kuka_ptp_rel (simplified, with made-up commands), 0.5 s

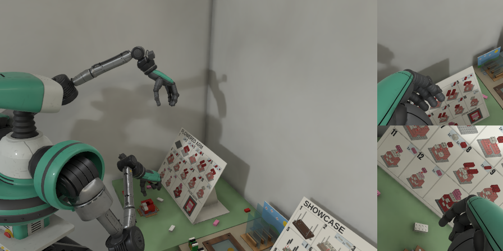R joints 19 22 -32 121 -9 -96 57, 472 -149 82, 8 -1 -100, 91 -41 8, 35, tips 15 12 124, 15 82 125, 7 43 74, -10 40 66, -21 39 59. L joints 125 -11 -81 35 111 -79 26, 510 -197 499, -27 -22 -94, -82 57 11, 45, tips 15 -17 124, 21 -77 125, 4 -77 125, -13 -77 122, -28 -80 109. Torso joints 267. Base. Camera -427 -862 878, 79 47 -38, 52 -85 3

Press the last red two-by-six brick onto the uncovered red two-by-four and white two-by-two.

R: PTP_REL {A1 2.17, A2 3.93, A3 -3.81, A4 -0.32, A5 14.86, A6 13.16, A7 -17.18}
R: GRIP(34.0)
R: SET_thumb({thumb_x 0.0, thumb_y -1.7, thumb_z 0.8})
R: SET_index({index_x 0.0, index_y 2.4, index_z 0.0})
L: PTP_REL {A1 -0.08, A2 -0.04, A3 -0.03, A4 -0.08, A5 0.00, A6 0.03, A7 -0.06}
L: GRIP(45.1)
